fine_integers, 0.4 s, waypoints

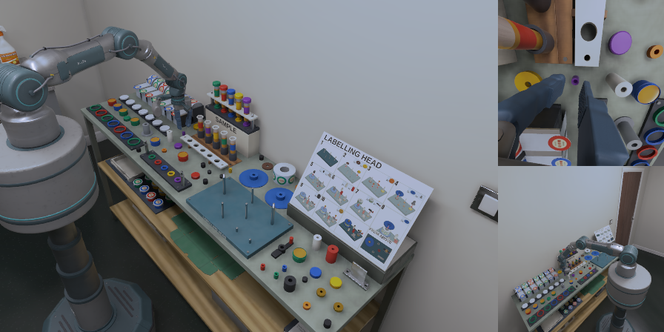R 704 163 917, 0 0 -100, -95 31 0, 28. Base. Camera -215 -1227 1902, 57 56 -60, 71 -70 2
70367,16261,91719,18431,-25393,-2,2780,0,0,0

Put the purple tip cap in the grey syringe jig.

70595,16140,87148,18420,-25382,-7,2780,-1,-1,0
